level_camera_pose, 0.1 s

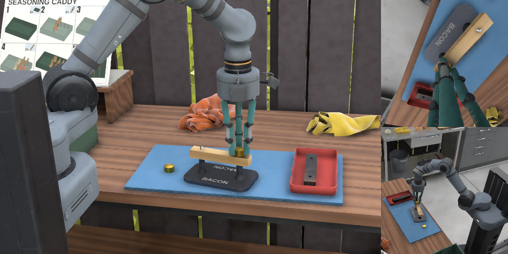R 91 570 1260, 0 100 0, -83 0 56, 26. Camera 674, -2 37 93, 100 5 0
R523642565500600500417500556026

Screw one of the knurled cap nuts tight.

R523642565499600500438500578021
